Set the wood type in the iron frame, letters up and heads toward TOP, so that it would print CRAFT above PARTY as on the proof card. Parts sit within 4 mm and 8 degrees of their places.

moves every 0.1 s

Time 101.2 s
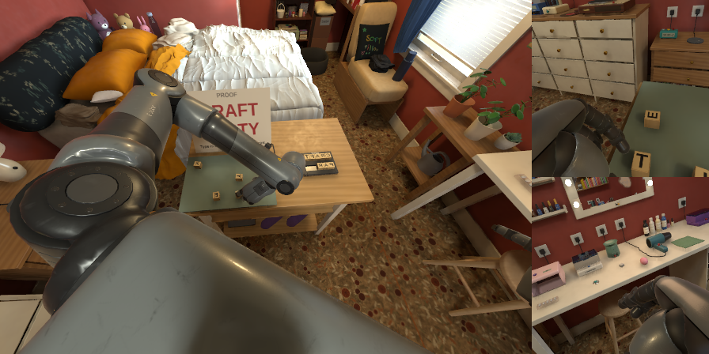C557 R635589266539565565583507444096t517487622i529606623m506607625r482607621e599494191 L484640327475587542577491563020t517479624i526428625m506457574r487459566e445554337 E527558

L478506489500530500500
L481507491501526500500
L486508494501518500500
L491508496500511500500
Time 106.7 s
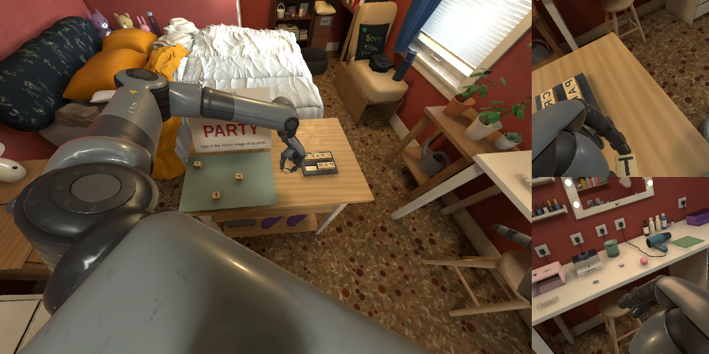C557 R635588266539565565583506444096t517487622i529606623m506607625r482607621e599494191 L523637352468590470408463490011t516472623i525434625m506455564r486457556e439553336 E527558

L514501509499467495500e492498498
L514501508499468495500
L514501507500469494500
L513502506501470494500
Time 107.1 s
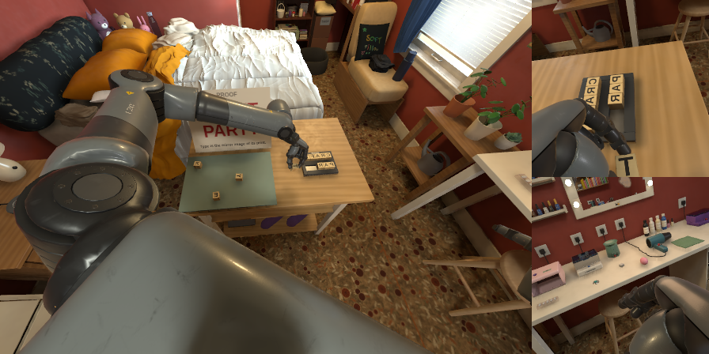C557 R635588266539565565583506444096t517487622i529606623m506607625r482607621e599494191 L531637355492591459420470448011t516472623i525434625m506455564r486457556e436553335 E527558

L511503506501471494500
L511502505501472493500
L512502503502473493500
L512503503504473493500
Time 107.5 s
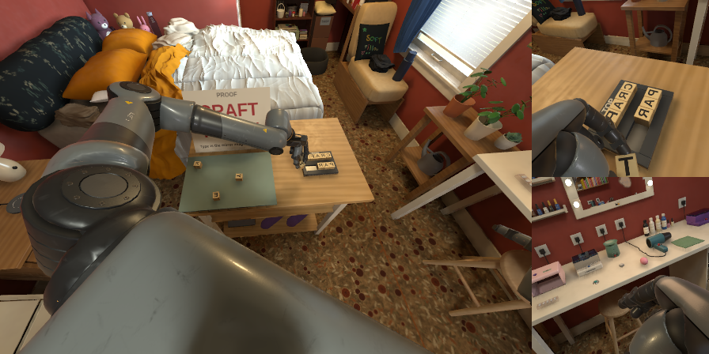C557 R635588266539565565583506444096t517487622i529606623m506607625r482607621e599494191 L537638358517591463446477419011t516472623i525434625m506455564r486457556e432559333 E527558

L513504503505472493500
L514504503506470492500
L516505503508469492500
L516506503510468492500e517540487
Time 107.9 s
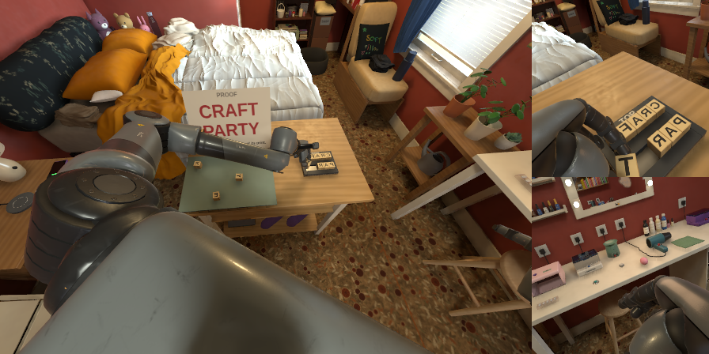C557 R635588266539565565583506444096t517487622i529606623m506607625r482607621e599494191 L542640359537591479477487403011t516472623i525434625m506455564r486457556e433574328 E527558

L516507503510470493500
L515508502510474495500
L512508501508479497500
L508508500506484498500
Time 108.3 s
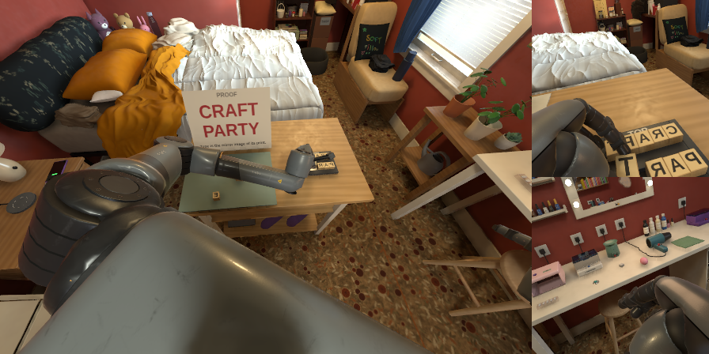C557 R635588266539565565583507444096t517487622i529606623m506607625r482607621e599494191 L549643362548587512520502402011t516472623i525434625m506455564r486457556e443588323 E527558

L505506500504491499500
L502504500502496500500
hold
hold
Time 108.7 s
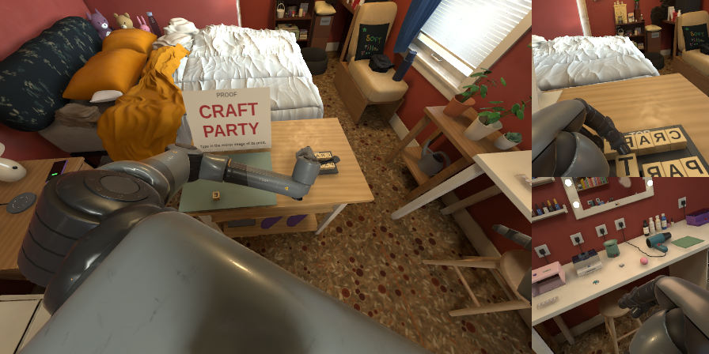C557 R635588266539565565583506444096t517487622i529606623m506607625r482607621e599494191 L551645362547586519529506404011t516472623i525434625m506455564r486457556e447591321 E527558

hold
L500501500
L501503500501500500500
L502505500
L502506500
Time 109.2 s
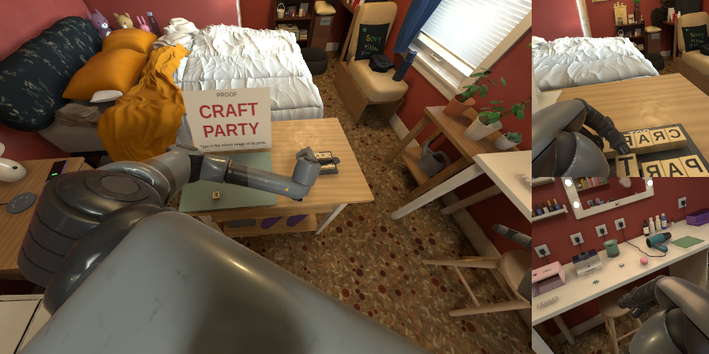C557 R635588266539565565583506444096t517487622i529606623m506607625r482607621e599494191 L551646362547586520529506405011t516472623i525434625m506455564r486457556e448592321 E527558

L501506500500499500500
L501505500e503499501
L501504500
L501503500
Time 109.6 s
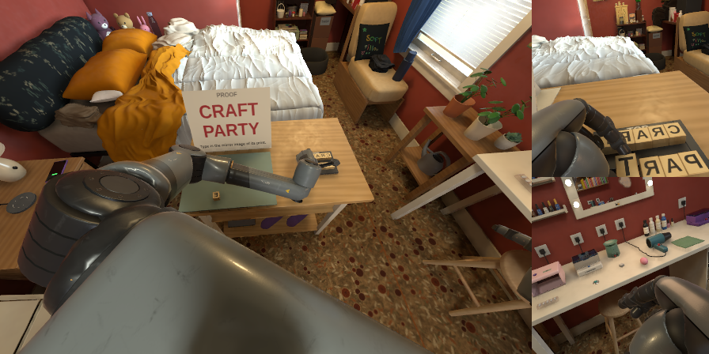C557 R635588266539565565583506444096t517487622i529606623m506607625r482607621e599494191 L552648362547586521530507405011t516472623i525434625m506455564r486457556e449592321 E527558

L501503498
L500502498499500500500
L500501499497500500500
L501502502494500499500
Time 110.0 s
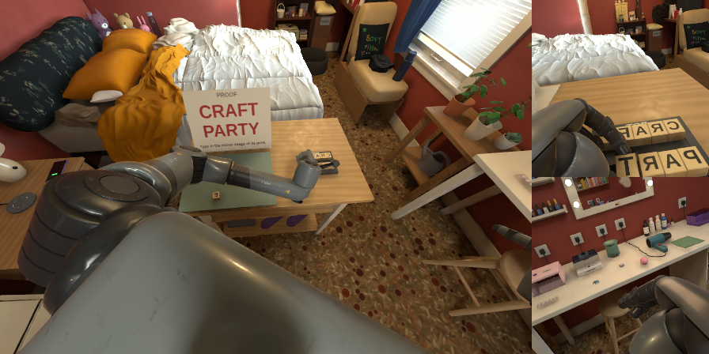C557 R635588266539565565583507444096t517487622i529606623m506607625r482607621e599494191 L552649362547586519530505405011t516472623i525434625m506455564r486457556e449592321 E527558

L502503503490500499500
L501503504490500499500
L501502502
L500502501
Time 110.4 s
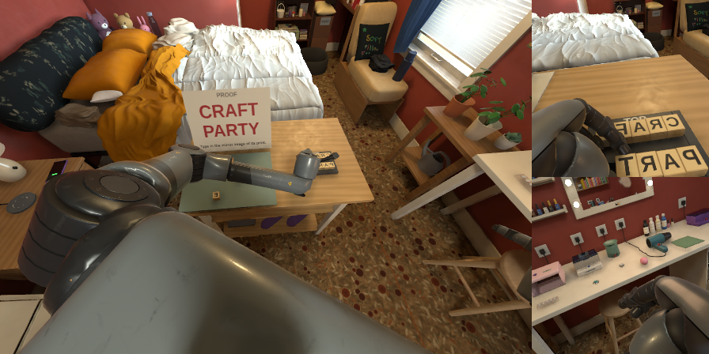C557 R635588266539565565583506444096t517487622i529606623m506607625r482607621e599494191 L552650363548587509530493405011t516472623i525434625m506455564r486457556e449591321 E527558

hold
hold
Lt502493498i499507498
Lt500499500i500501500
Lt500501500i500499500
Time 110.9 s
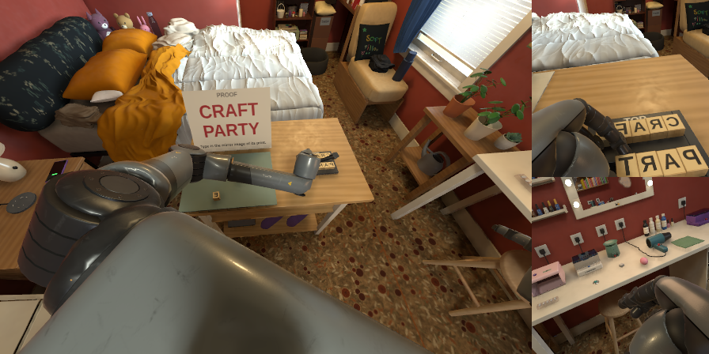C557 R635588266539565565583506444096t517487622i529606623m506607625r482607621e599494191 L553650363548587509530493405012t516472623i525434625m506455564r486457556e450591321 E527558

Lt500502500i500499500
Lt500502500i500498500
Lt500503500i500498500
Lt500505500i501496500
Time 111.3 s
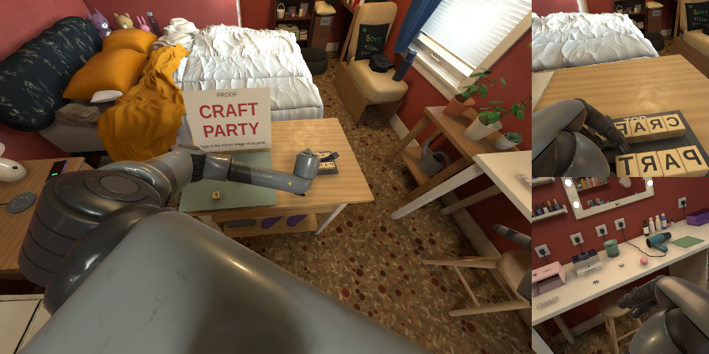C557 R635588266539565565583507444096t517487622i529606623m506607625r482607621e599494191 L552650363548587509530493405015t517474623i526431625m506455564r486457556e450591321 E527558

Lt499506500i500498500
hold
Lt499504500
L500498500
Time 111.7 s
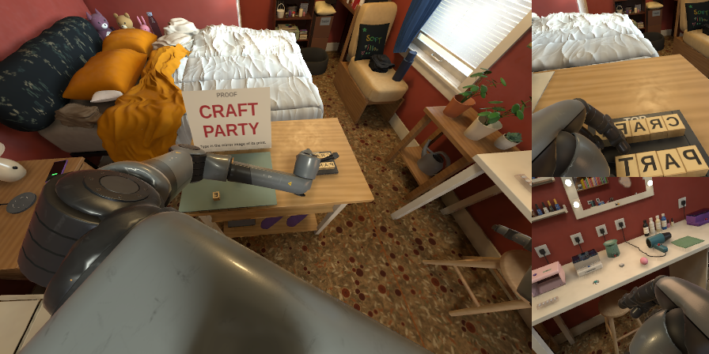C557 R635588266539565565583506444096t517487622i529606623m506607625r482607621e599494191 L552651363548587509530493405020t517478623i526429625m506455564r486457556e450591321 E527558

L500491500
L497483501498502501500m500501502r500501502
L488479502493508503500t500499500m500501506r500501505e482481511
L477478502488514505500m500502507r500501505e471471515
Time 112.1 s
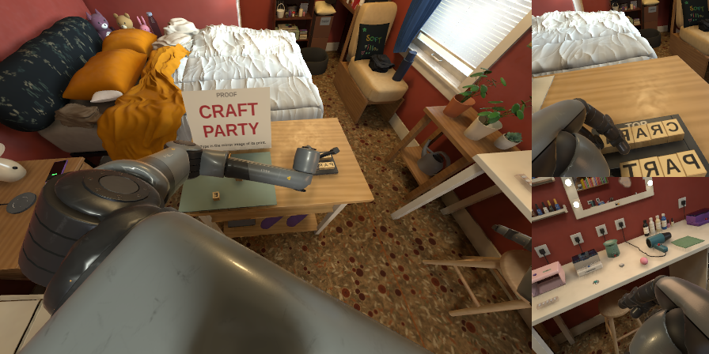C557 R635588266539565565583507444096t517487622i529606623m506607625r482607621e599494191 L551646363547588505528491404022t516480623i526429625m506455565r486457557e446588323 E527558

L468482502484520507500t501499500i500499500m500501507r500501505
L463487501483524508500m500500505r500501505
L461490500485527509500m500500504r500501505
L459492499488528510500r500501504
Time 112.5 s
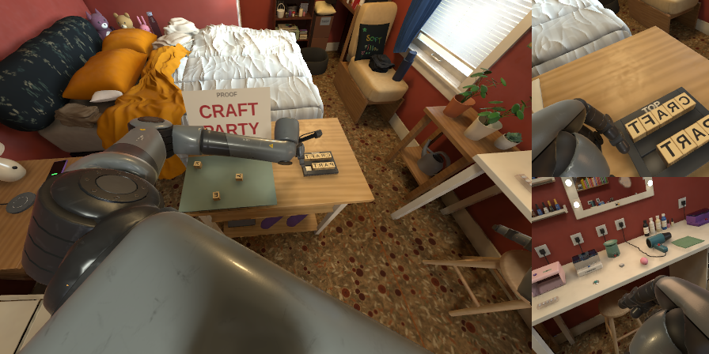C557 R635588266539565565583506444096t517487622i529606623m506607625r482607621e599494191 L535639362531590469496469405021t517479623i526428625m506456574r487459565e433573328 E527558

L457493499491529509500m500500501
L455495498494531507500
L453497497497532504500
L453499497499531500500
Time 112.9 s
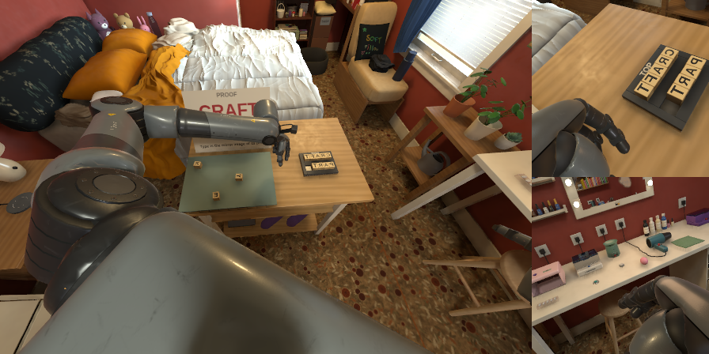C557 R635588266539565565583507444096t517487622i529606623m506607625r482607621e599494191 L516637360504589454460459418021t517479623i526428625m506456575r487460567e422561328 E527558

L454500497500529497500
L458501496500527494500
L462502496500524492500e480482488
L466503497499522490500
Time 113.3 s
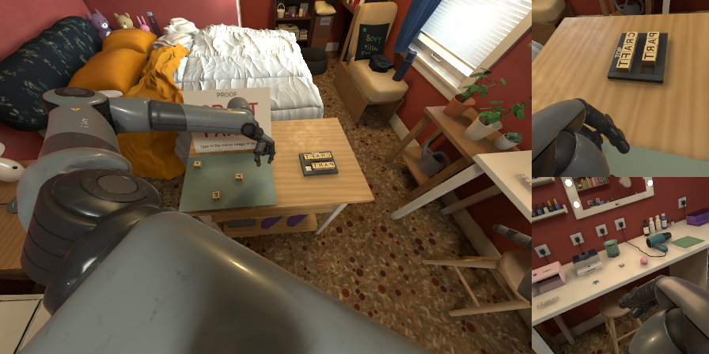C557 R635588266539565565583506444096t517487622i529606623m506607625r482607621e599494191 L497637359493589455428464441021t517479623i526428625m506456575r487460567e411553322 E527558

L468504498498520490500
L470504498498518489500
L471505498497518488500
L473507498495517488500
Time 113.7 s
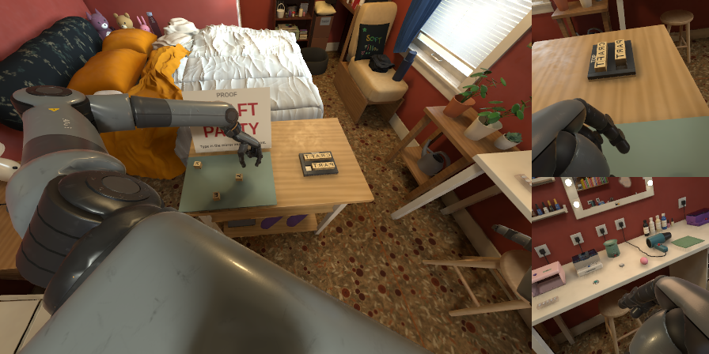C557 R635588266539565565583507444096t517487622i529606623m506607625r482607621e599494191 L484639358494589454409476465021t517479623i526428625m506456575r487460567e407552318 E527558

L476508498494515488500
L480509499495513489500
L486511500496510492500
L492510499497506495500
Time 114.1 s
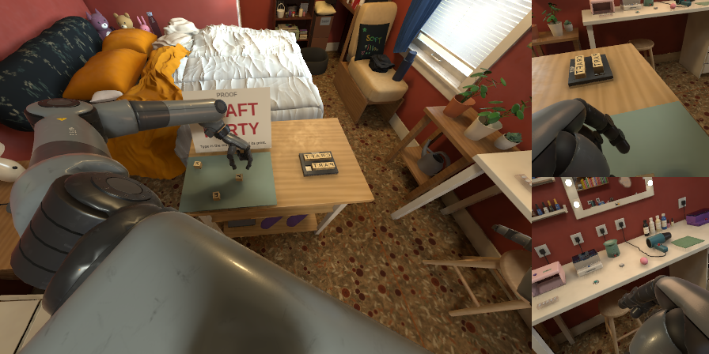C557 R635588266539565565583506444096t517487622i529606623m506607625r482607621e599494191 L476643357499586449402489484021t517479623i526428625m506456575r487460567e407558318 E527558

hold
L499501500
hold
hold
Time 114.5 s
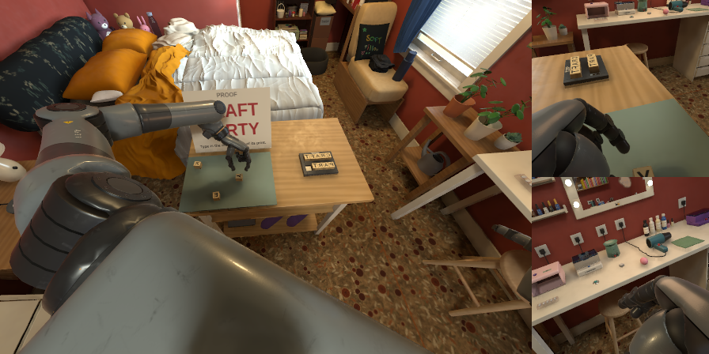C557 R635588266539565565583506444096t517487622i529606623m506607625r482607621e599494191 L475644357499585448401491487021t517479623i526428625m506456575r487460567e408559318 E527558

L499505496t500501500i500499500
L497510492500499500500
L497512490
L497512491
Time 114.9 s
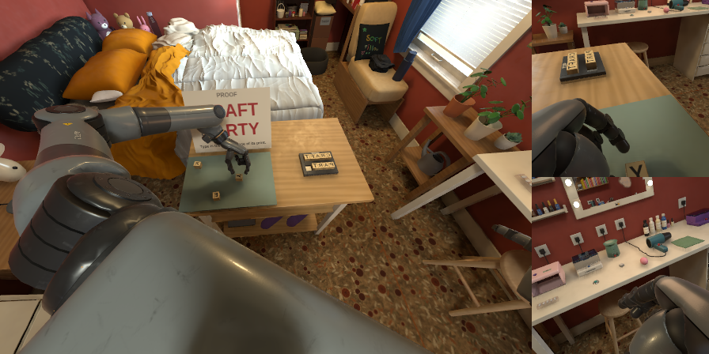C557 R635588266539565565583506444096t517487622i529606623m506607625r482607621e599494191 L474647355500585448401491486021t517480623i526427625m506456575r487460567e407560317 E527558

L499509493
L500507495
hold
L500501499
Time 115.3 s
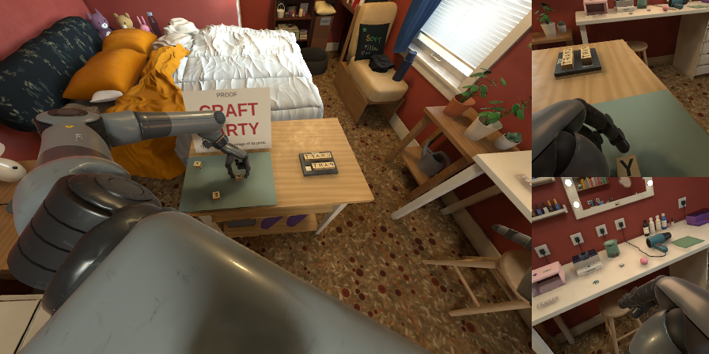C557 R635588266539565565583506444096t517487622i529606623m506607625r482607621e599494191 L474650352500585448401491486022t517480623i526427625m506456575r487460567e407561316 E527558

hold
hold
Lt500496500i500505500
hold
Lt500496500i500505500
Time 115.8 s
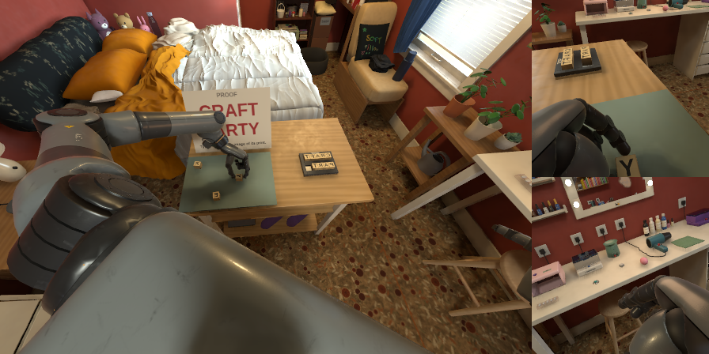C557 R635588266539565565583506444096t517487622i529606623m506607625r482607621e599494191 L474650352500585448401491486016t517477623i525431625m506456575r487460567e406561316 E527558

Lt500497500i500505500
Lt500497500i500505500
Li500506500
Lt500499500i500503499
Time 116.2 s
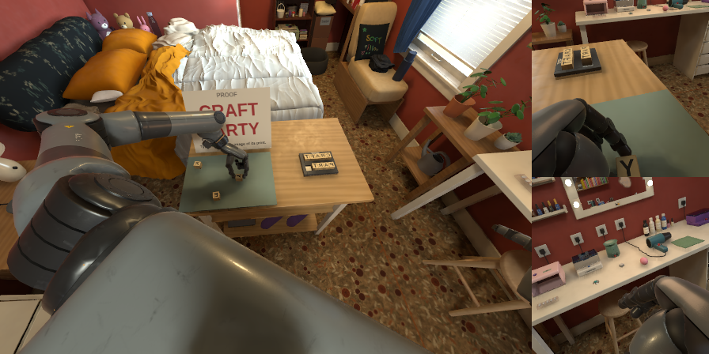C557 R635588266539565565583506444096t517487622i529606623m506607625r482607621e599494191 L474650352500585448401491486013t517476623i525435626m506456575r487460567e406561316 E527558

Lt501494499i500506498m500500499r500500498
Lt501489498i499510497m500500497r500500497
Li499510497
L500496500t501488497i499512496m500500497r500500497
